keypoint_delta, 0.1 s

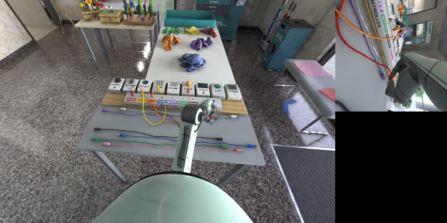R 244 616 463, 68 73 -2, 6 -3 100, 1, tips 22 41 128, 24 69 131, 8 54 76, -14 52 67. Base. Camera 678, 0 77 63, 100 0 0

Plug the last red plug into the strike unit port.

R459482498482516505481517496t502516492i503485491m500500500r500500500 B500500500
